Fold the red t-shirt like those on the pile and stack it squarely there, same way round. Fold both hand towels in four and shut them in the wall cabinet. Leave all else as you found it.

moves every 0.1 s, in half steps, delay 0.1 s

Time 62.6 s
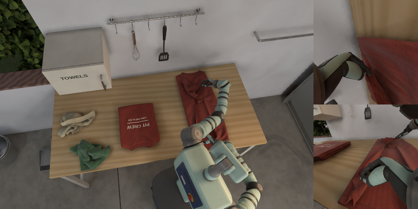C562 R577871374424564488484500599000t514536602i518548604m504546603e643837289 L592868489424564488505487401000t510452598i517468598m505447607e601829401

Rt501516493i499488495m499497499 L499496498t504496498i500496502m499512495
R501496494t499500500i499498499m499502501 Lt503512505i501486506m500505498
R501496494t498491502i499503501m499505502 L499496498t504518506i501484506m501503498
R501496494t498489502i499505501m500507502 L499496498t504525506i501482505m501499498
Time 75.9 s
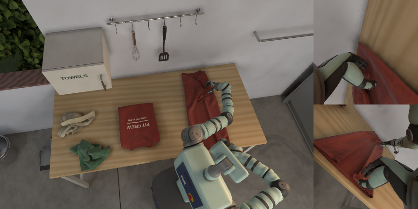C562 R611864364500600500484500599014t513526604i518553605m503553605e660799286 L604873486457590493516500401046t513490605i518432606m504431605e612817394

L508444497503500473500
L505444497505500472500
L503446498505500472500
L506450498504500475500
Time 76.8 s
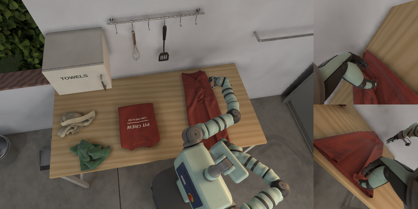C562 R611864364500600500484500599014t513526604i518553605m503553605e660799286 L607858486483598497516500401046t513490605i518432606m504431605e617802391

L489506498501500494500t500493500i500504500
L481516497500500490500t500498500i500502500
L476520497502500489500t500494499i500504499m500502499
L476520497502500489500t501485497i500511498m500507499
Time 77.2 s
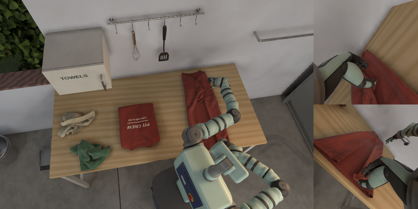C562 R611864364500600500484500599014t513526604i518553605m503553605e660799286 L605860486487599498516500401040t513486605i518434606m504433605e616802392

L478520496502500489500t500498500i500503500m500504500e496498508
L477522494502500489500t500492499i500506500m500503500
L477522494502500489500t499504501i500498501m500500501
L478520496502500489500t500496500i500503500m500502500
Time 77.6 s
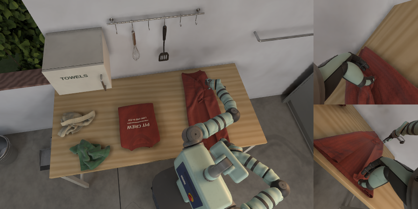C562 R611864364500600500484500599014t513526604i518553605m503553605e660799286 L601866486495600499516500401028t513479604i518440605m504438605e616802393

L484518499t500504501i500498500
L493518497
L498516497
L498516497
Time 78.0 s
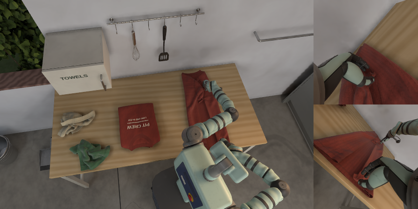C562 R611864364500600500484500599014t513526604i518553605m503553605e660799286 L598871486500600500516500401028t513480604i518440605m504439605e615804395

L497516495
L497514495
L498508497
L499500498
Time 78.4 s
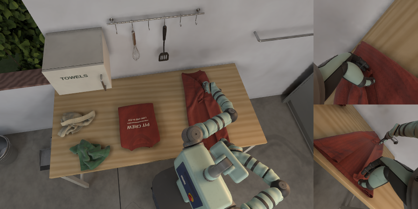C562 R611864364500600500484500599014t513526604i518553605m503553605e660799286 L597876486500600500516500401030t513482605i518439605m504440605e614807395

hold
Lt500498500i500502500m500502500
Lt500493499i500503500m500501500
Lt501482495i500510498m500505499
Lt503472490i499517495m500509497
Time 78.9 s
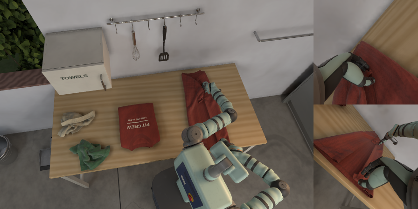C562 R611864364500600500484500599014t513526604i518553605m503553605e660799286 L597876486500600500516500401025t513478604i518441605m504441605e614808395

Lt503473489i499518494m500510497
Lt502483493m500508498
Lt501488495
Lt501490496i500510497m500503500
